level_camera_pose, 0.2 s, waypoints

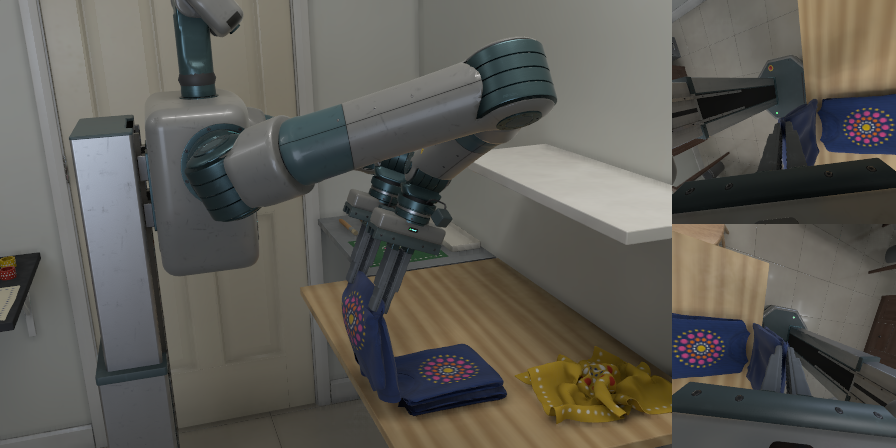R 53 528 1178, -37 92 -11, -89 -38 -26, 8. L 13 528 1314, -37 92 -10, 89 38 25, 7. Base. Camera 764, -1 30 95, 100 5 0
R513632544463592489411462474008 L503632579463592490589538525007 B500500500

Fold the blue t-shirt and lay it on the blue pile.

R516640545457589487414455475005 L506640579457589488586545524005
